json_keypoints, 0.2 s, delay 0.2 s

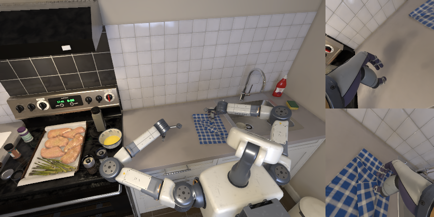R 645 -202 978, 0 0 -100, 99 -16 0, 30, tips 15 24 124, 23 70 125, 6 70 126, -10 40 66, -21 39 60. L 505 215 1035, 0 0 -100, -100 8 0, 30, tips 15 -24 125, 24 -69 125, 6 -69 125, -10 -40 66, -21 -39 60. Base. Camera -242 367 1878, 77 -16 -62, -22 -97 -2
{"right": {"points": [644.2, -202.0, 1098.0, 619.9, -198.4, 977.9, 669.5, -206.2, 978.1], "thumb": [14.9, 24.4, 124.3], "index": [23.5, 69.6, 125.4], "middle": [6.3, 69.8, 125.8], "ring": [-9.9, 39.9, 65.9], "little": [-21.5, 39.3, 59.9]}, "left": {"points": [504.6, 214.8, 1155.0, 480.1, 216.5, 1034.9, 529.7, 212.5, 1035.1], "thumb": [15.1, -24.2, 124.6], "index": [23.6, -69.2, 125.1], "middle": [6.0, -68.9, 125.1], "ring": [-9.8, -40.1, 66.1], "little": [-21.5, -39.0, 59.6]}, "base": [0.0, 0.0, 0.000]}

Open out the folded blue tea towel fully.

{"right": {"points": [589.5, -152.6, 1120.7, 564.8, -149.1, 1000.6, 615.0, -157.0, 1000.8], "thumb": [14.8, 23.7, 124.8], "index": [23.4, 68.9, 125.8], "middle": [6.3, 69.8, 125.7], "ring": [-9.9, 40.0, 65.7], "little": [-21.3, 39.3, 59.9]}, "left": {"points": [504.4, 215.0, 1155.1, 479.7, 216.6, 1035.0, 529.8, 212.6, 1035.2], "thumb": [15.3, -24.0, 124.6], "index": [23.8, -68.5, 125.6], "middle": [5.9, -69.1, 125.2], "ring": [-9.8, -40.4, 66.6], "little": [-21.3, -39.1, 59.7]}, "base": [0.0, 0.1, 0.000]}
